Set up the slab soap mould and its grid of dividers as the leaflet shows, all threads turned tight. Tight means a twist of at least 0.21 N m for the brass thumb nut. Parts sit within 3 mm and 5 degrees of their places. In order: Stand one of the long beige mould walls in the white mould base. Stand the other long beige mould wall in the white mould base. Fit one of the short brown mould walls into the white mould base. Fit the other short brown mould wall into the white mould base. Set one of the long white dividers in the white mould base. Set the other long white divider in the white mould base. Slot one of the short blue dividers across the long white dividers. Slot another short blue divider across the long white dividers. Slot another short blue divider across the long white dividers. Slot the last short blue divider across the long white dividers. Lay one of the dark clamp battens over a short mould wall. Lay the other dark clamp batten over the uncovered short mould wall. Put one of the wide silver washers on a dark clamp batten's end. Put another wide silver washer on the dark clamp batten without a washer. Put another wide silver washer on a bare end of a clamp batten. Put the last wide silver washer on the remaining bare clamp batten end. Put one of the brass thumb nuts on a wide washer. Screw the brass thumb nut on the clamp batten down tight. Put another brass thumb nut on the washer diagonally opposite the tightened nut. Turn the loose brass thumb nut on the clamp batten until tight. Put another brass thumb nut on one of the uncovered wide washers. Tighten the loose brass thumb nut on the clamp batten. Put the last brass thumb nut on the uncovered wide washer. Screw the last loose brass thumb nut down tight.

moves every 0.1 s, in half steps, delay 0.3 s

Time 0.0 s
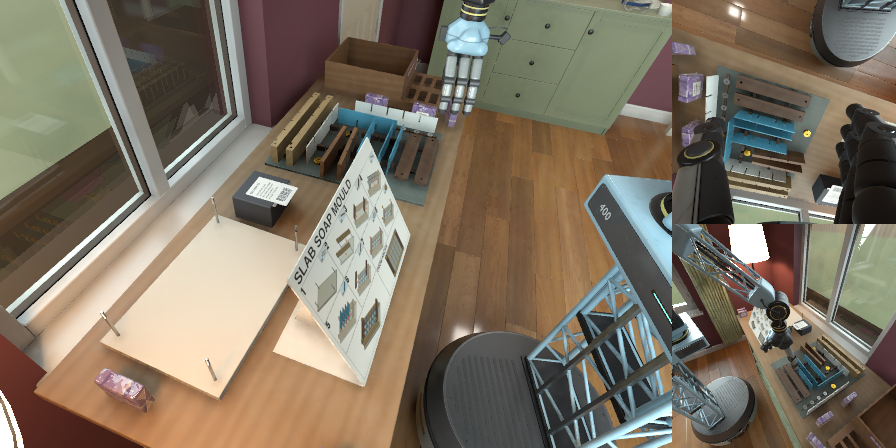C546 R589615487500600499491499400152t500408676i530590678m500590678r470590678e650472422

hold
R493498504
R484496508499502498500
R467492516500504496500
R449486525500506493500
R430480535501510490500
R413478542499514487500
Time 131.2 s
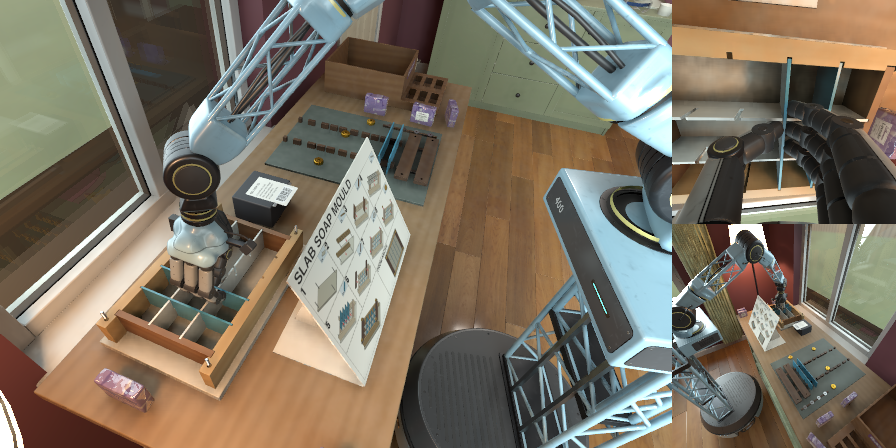C546 R452663361495599490464489407001t500487676i530512678m500511678r470511678e538517394

R501482502i500503500m500503500
R502466499i500502500m500502500
R502448499502502499500m500501500r500502500
R501428502502506499500t500499500m500501500
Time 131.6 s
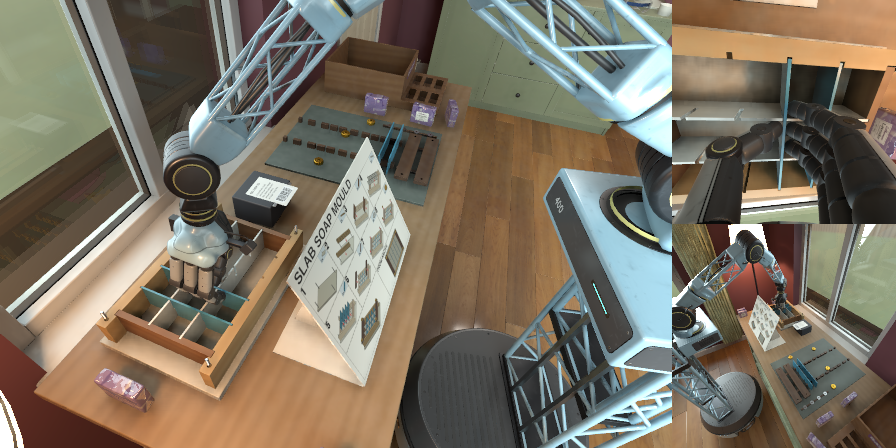C546 R452662361495599490464489407005t500485676i530514677m500513678r470513678e538516394

R506408506500510500500t500499500
R512398514500514500500r500501500
R522396526500518500500t500499500
R535408541499520498500i500501500
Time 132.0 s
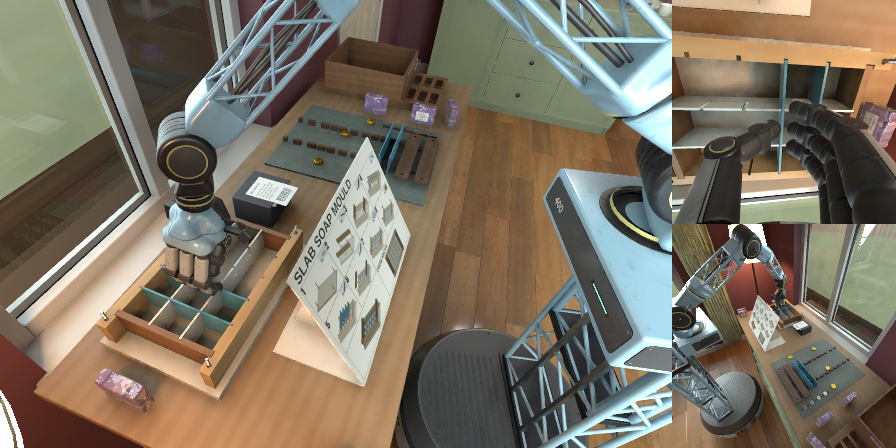C546 R452650361495599491462490408008t500483676i530515677m500515678r470515678e544507393

R551432562499520498500
R563458578499520498500
R567482585499520498500
R569494588501522497500
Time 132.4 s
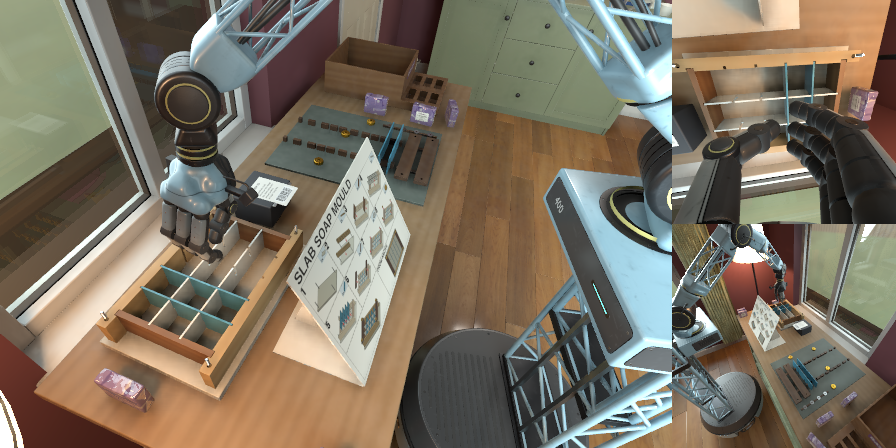C546 R458630367493599491450489414009t500483676i530515677m500515678r470516678e557493394

R572500589501524497500
R573498586500524500500
R572498589500524500500
R572498589501524497500
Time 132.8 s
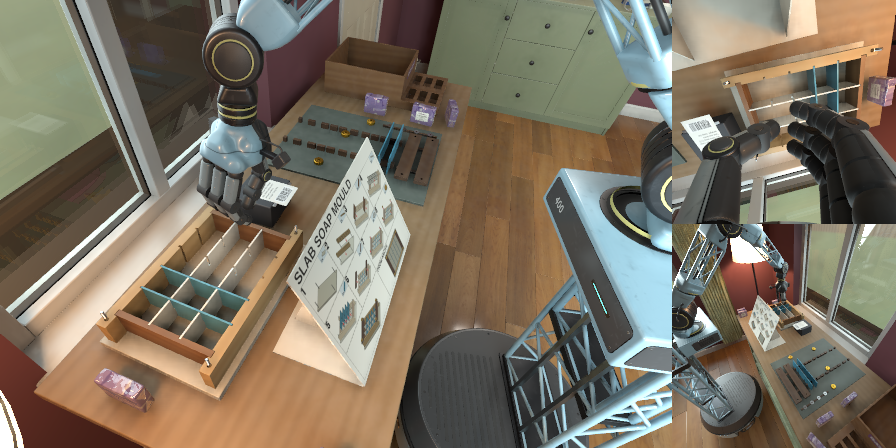C546 R472626385493599492437490423009t500483676i530516677m500515678r470516678e569484400

R571498587501526497500e550478524
R571498587499526498500
R572498589500526500500
R572498589502526499500
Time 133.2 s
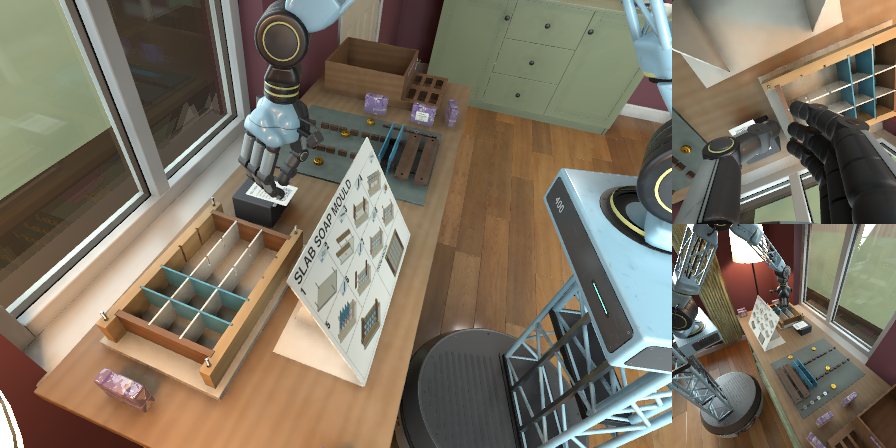C546 R487626404492599494425490435009t500483676i530516677m500515678r470516678e580479404

R571496587502528499500
R573498586499528498500
R572498589499526498500
R571498587499526498500
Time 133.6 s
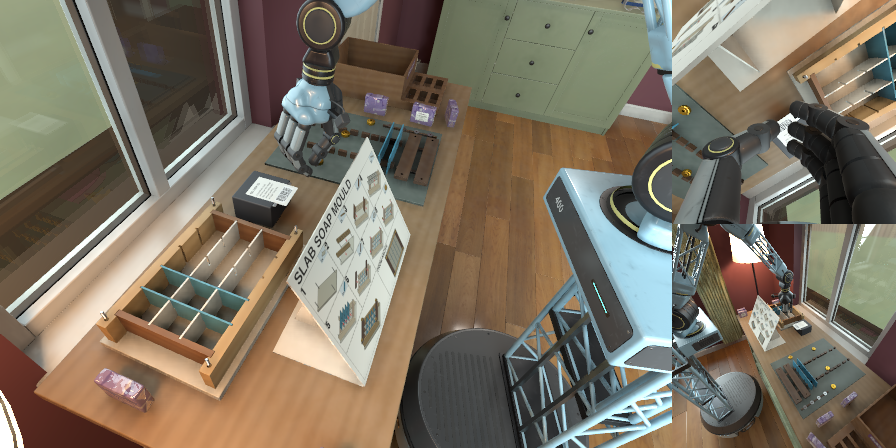C546 R501625422491599496414490451009t500483676i530516677m500515678r470516678e590475408

R571498587502526499500
R571498587502528499500
R571498587502526499500
R572498589500526500500
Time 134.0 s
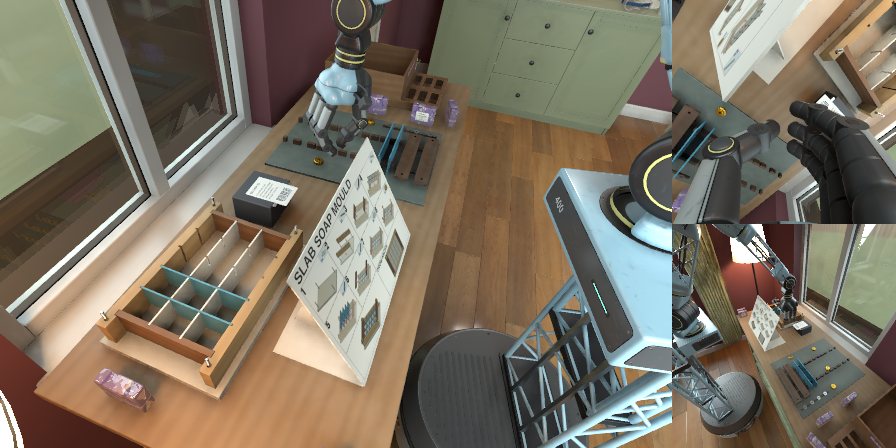C546 R516625441490599497406490469009t500483676i530516677m500515678r470516678e599473412

R572498589500526500500
R572498589499526498500
R571498587501524497500
R571498587502524499500
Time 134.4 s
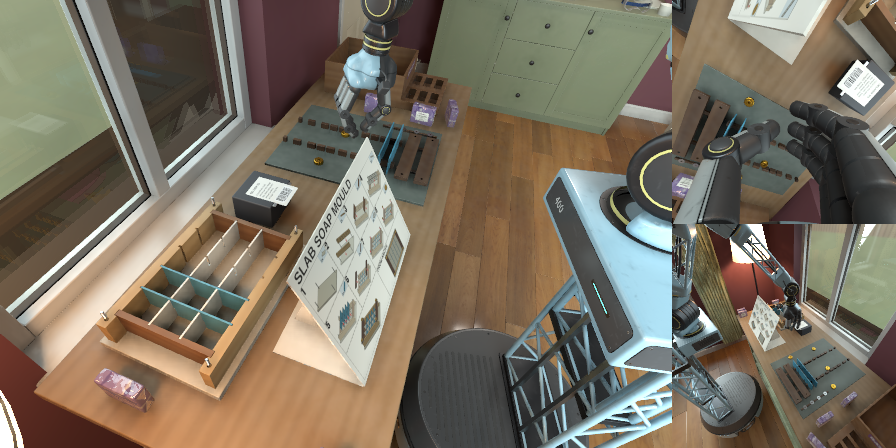C546 R529624457490599499402490485009t500483676i530516677m500515678r470516678e604472415

R573496586500522500500
R571504587500522500500
R567520585502522499500
R559546573502520499500
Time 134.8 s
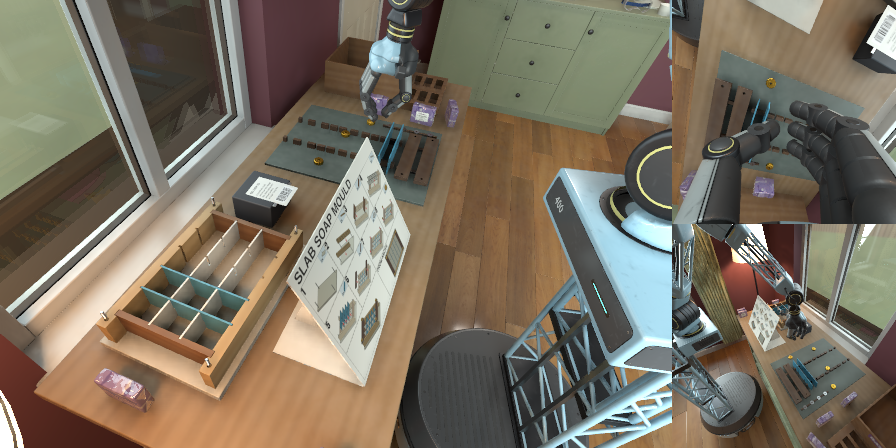C546 R546624478490600500401490506009t500482676i530516677m500515678r470516678e612473421

R545572556500518500500
R531594539500518500500e491550562
R518602524502516499500e480554559
R508594512502514499500
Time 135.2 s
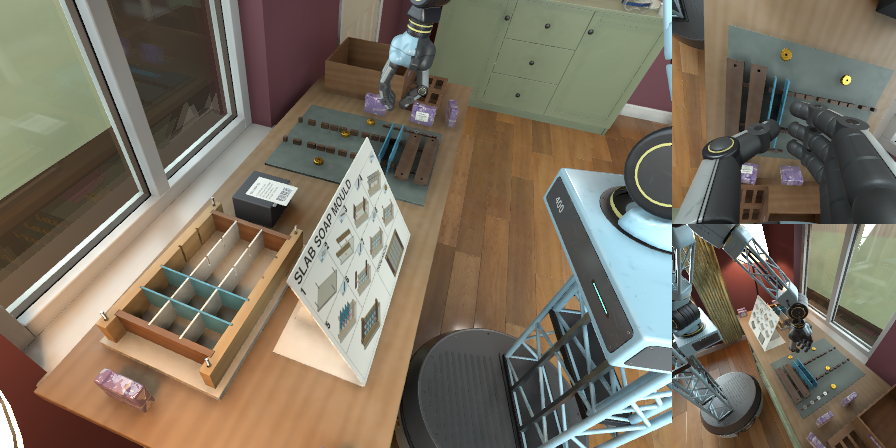C546 R559630495491600501403490520009t500483676i530516677m500515678r470516678e614479431

R502572503
R500548500503506501500
R501526497
R498512497
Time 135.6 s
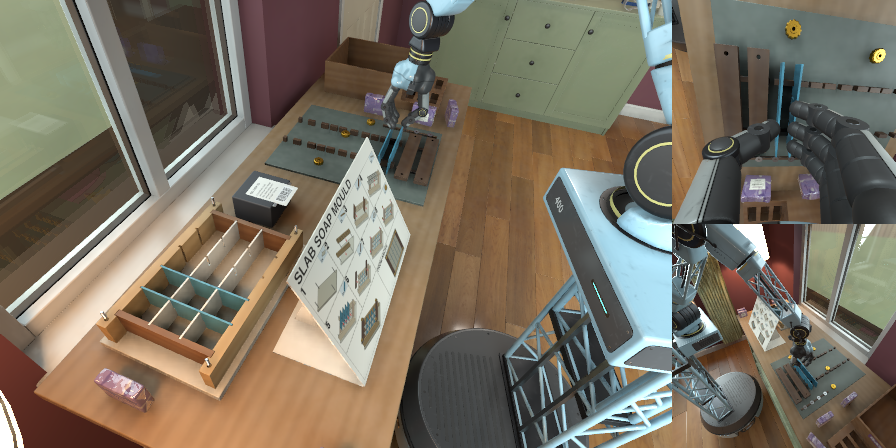C546 R562650500491600502405491531009t500482676i530516677m500515678r470516678e610490442

hold
R500500500
hold
hold
